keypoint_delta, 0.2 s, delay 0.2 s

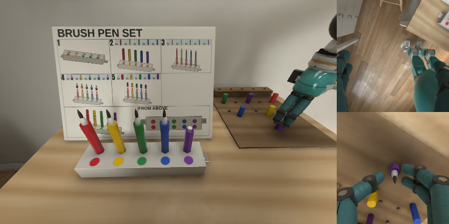R 345 232 277, 0 100 1, -84 0 -55, 26, tips 0 -22 145, 12 21 147, -12 21 147. L -410 -141 -45, 0 100 0, 91 -1 41, 126, tips 0 75 145, 12 -74 147, -12 -74 147. Base. Head -24 37. Camera 277, 0 60 80, 100 0 0

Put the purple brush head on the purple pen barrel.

R500513500503500502496501497t500501500i500500501m500500500 L500500500 B500500500
